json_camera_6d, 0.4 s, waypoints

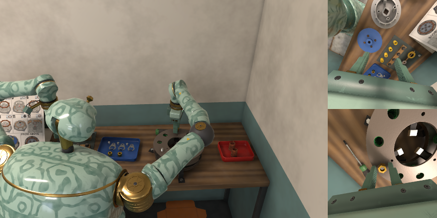R 59 91 1463, -2 84 55, -24 53 -81, 30. L -448 87 1285, -1 83 55, -41 -51 76, 66. Base. Camera 991, 2 -84 -55
{"right": {"position": [0.059, 0.091, 1.463], "rotation": [0.970, 0.148, -0.192, -0.242, 0.528, -0.814], "gripper": 0.030}, "left": {"position": [-0.448, 0.087, 1.285], "rotation": [-0.911, 0.217, -0.350, -0.412, -0.507, 0.757], "gripper": 0.066}, "base": [0.000, 0.000, 0.000]}

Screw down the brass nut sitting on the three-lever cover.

{"right": {"position": [0.059, 0.091, 1.463], "rotation": [0.735, -0.363, 0.572, 0.677, 0.416, -0.607], "gripper": 0.030}, "left": {"position": [-0.448, 0.087, 1.285], "rotation": [-0.911, 0.217, -0.351, -0.412, -0.507, 0.757], "gripper": 0.066}, "base": [0.000, 0.000, -0.001]}
